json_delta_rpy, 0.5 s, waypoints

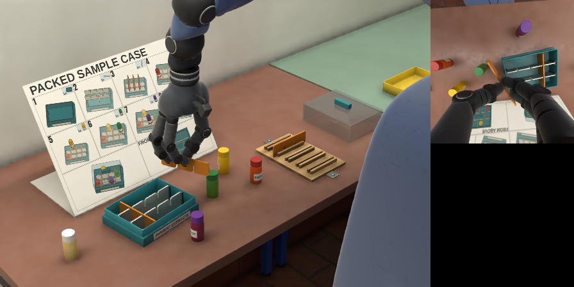R 640 213 124, 5 3 -100, -8 100 3, 4, tips 0 -8 176, 15 7 176, -15 29 178. Camera -566 768 916, 77 -40 -50, -47 -88 -2

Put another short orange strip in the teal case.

{"arm": {"position": {"x": -8.5, "y": 86.6, "z": -28.1}, "rotation": {"roll": 0.9, "pitch": -1.2, "yaw": -18.3}, "grip": 0.00, "thumb": {"thumb_x": 0.0, "thumb_y": 5.5, "thumb_z": -2.6}, "index": {"index_x": 0.0, "index_y": -9.7, "index_z": -4.4}, "middle": {"middle_x": 0.0, "middle_y": -0.8, "middle_z": -0.1}}}
